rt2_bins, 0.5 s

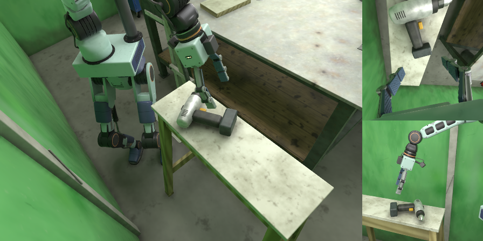R 353 530 1053, 11 34 -93, -95 30 0, 104. Camera 837 547 1541, -60 -18 -78, -11 98 -14

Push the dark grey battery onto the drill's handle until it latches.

0 128 128 135 128 128 128 62
